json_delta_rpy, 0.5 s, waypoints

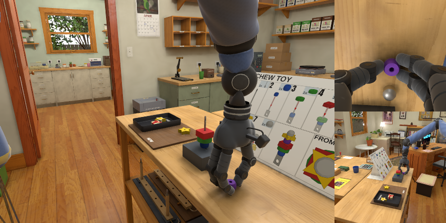R 443 -721 23, 0 0 -100, -88 47 0, 19, tips 0 -21 176, 15 19 178, -15 21 178. Base. Camera -42 -854 354, 79 54 -28, 56 -83 -2

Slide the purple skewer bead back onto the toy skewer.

{"arm": {"position": {"x": 1.4, "y": 1.1, "z": 47.7}, "grip": 0.02, "thumb": {"thumb_x": 0.0, "thumb_y": 9.3, "thumb_z": -2.7}, "index": {"index_x": 0.0, "index_y": -7.6, "index_z": -2.6}, "middle": {"middle_x": 0.0, "middle_y": -4.9, "middle_z": -1.4}}, "base": {"forward": 0.0, "left": 0.1, "turn_left": 0.0}}
